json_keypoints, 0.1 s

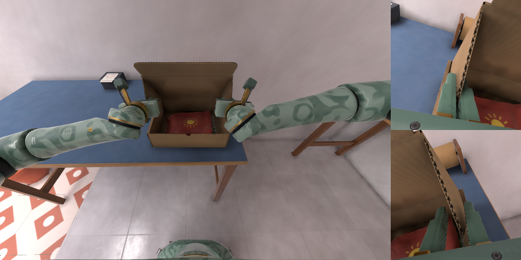R 590 -123 990, 93 -3 -36, -6 -100 -7, 24. L 590 175 991, 94 3 -35, 5 -100 6, 3. Base. Head 0 49. Camera 177 0 1291, 66 0 -75, 0 -100 0
{"right": {"points": [478.3, -119.1, 1032.8, 591.4, -100.7, 991.1, 588.9, -144.3, 988.1]}, "left": {"points": [477.4, 171.4, 1032.9, 590.6, 163.7, 992.0, 589.4, 186.2, 990.7]}, "base": [0.0, 0.0, 0.000], "head": [0.001, 0.851]}

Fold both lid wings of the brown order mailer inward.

{"right": {"points": [461.8, -118.1, 1037.3, 575.1, -96.3, 995.8, 572.2, -146.8, 992.3]}, "left": {"points": [479.4, 172.0, 1032.0, 591.9, 164.6, 989.6, 590.9, 185.1, 988.2]}, "base": [-0.2, 0.0, 0.000]}
